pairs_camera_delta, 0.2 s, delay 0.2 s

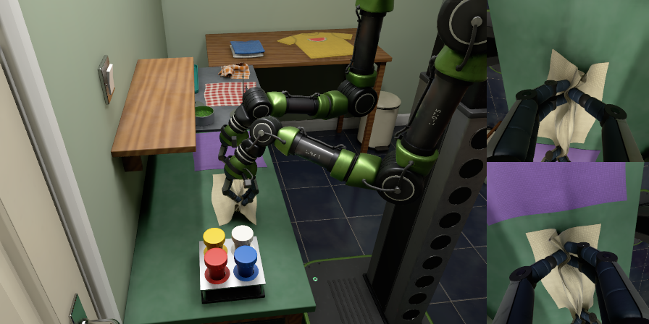R -25 13 1268, 3 81 58, 100 -3 -1, 0, tips 0 -10 142, 12 3 145, -12 3 144. L -5 109 1132, 2 82 58, -99 11 -12, 0, tips 0 9 141, 12 -5 144, -12 -4 144. Base. Camera 800, -1 -82 -58

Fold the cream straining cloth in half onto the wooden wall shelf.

R: position x=-10 y=-57 z=-47 rotation rx=-0.3 ry=-2.0 rz=+2.9 grip=+1 thumb thumb_x=+0 thumb_y=+13 thumb_z=-6 index index_x=+0 index_y=-11 index_z=-5 middle middle_x=+0 middle_y=-10 middle_z=-5 | L: position x=-11 y=-56 z=-47 rotation rx=-0.2 ry=-2.4 rz=+2.5 thumb thumb_x=+0 thumb_y=-11 thumb_z=-5 index index_x=+0 index_y=+11 index_z=-5 middle middle_x=+0 middle_y=+10 middle_z=-5
